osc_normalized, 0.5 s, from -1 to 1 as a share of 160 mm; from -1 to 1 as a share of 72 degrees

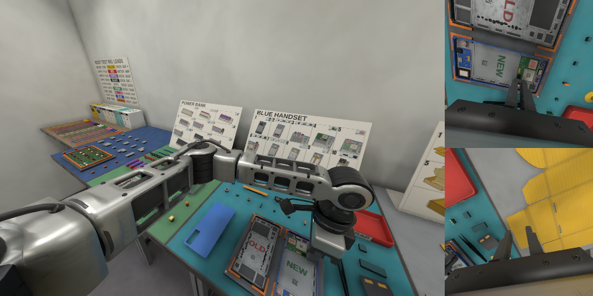R 431 -289 84, 0 0 -100, -18 -98 0, 29. L 405 -42 29, 0 0 -100, 100 -1 0, 7. Base. Camera 119 46 421, 77 45 -46, 50 -87 0

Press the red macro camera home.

[0.000, 0.000, 0.000, 0.000, 0.000, 0.000, 0.47, 0.002, -0.005, 0.009, 0.000, 0.000, 0.001, 0.60, 0.000, 0.000, 0.000]
